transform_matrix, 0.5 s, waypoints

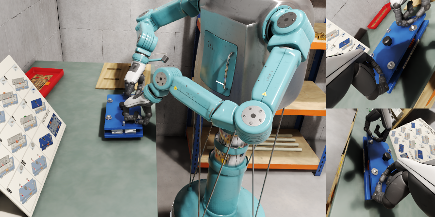R 391 -148 53, 0 0 -100, 83 55 0, 2, tips 18 34 106, 19 57 108, 7 43 68. L 456 37 52, 0 0 -100, -73 68 0, 2, tips 18 -34 106, 19 -58 108, 6 -44 69. Base. Camera 799 901 635, -40 -78 -49, -90 43 5
right matrix: -0.554 0.833 0.000 0.391 0.833 0.554 -0.003 -0.148 -0.003 -0.002 -1.000 0.053; gripper: 0.002; thumb: 0.018 0.034 0.106; index: 0.019 0.057 0.108; middle: 0.007 0.043 0.068
left matrix: -0.684 -0.730 -0.001 0.456 -0.730 0.684 -0.004 0.037 0.004 -0.002 -1.000 0.052; gripper: 0.002; thumb: 0.018 -0.034 0.106; index: 0.019 -0.058 0.108; middle: 0.006 -0.044 0.069
base: 0.000 0.000 0.000

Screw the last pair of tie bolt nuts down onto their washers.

right matrix: -0.554 0.833 0.000 0.391 0.833 0.554 -0.003 -0.148 -0.003 -0.002 -1.000 0.061; gripper: 0.000; thumb: 0.018 0.036 0.105; index: 0.019 0.054 0.106; middle: 0.007 0.044 0.065
left matrix: -0.684 -0.730 -0.001 0.456 -0.730 0.684 -0.004 0.037 0.004 -0.002 -1.000 0.061; gripper: 0.000; thumb: 0.018 -0.036 0.105; index: 0.019 -0.054 0.106; middle: 0.006 -0.044 0.065
